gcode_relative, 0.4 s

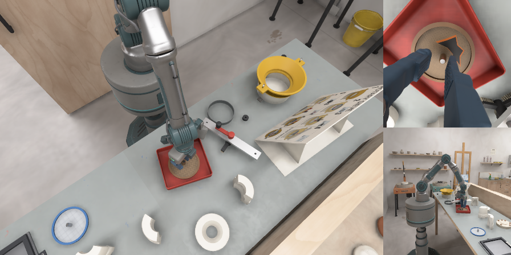R 444 -249 49, 0 0 -100, 3 100 0, 28. Base. Camera 640 -478 928, -26 36 -90, 81 58 0

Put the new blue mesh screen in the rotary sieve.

G91 G1 X-33.0 Y-71.6 Z23.9
